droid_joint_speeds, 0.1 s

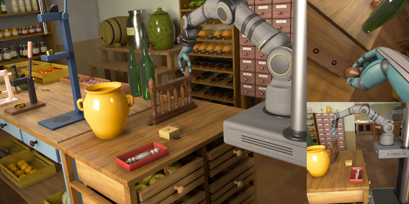R joints -1 45 -25 64 22 61 -14, 582 -107 174, -39 7 -92, 91 -15 -39, 21, tips 13 22 104, 18 56 105, 3 54 104. Torso joints 557. Base. Camera -444 978 506, 73 -62 -30, -66 -74 -10

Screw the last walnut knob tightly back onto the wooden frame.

[-0.39, 0.20, -0.57, -0.09, -0.08, 0.31, 2.19, 0.93, 0.003, -0.011, 0.001, 0.000, 0.000, 0.000, 0.000, 0.000, 0.000, 0.000, 0.000, 0.000, 0.00]
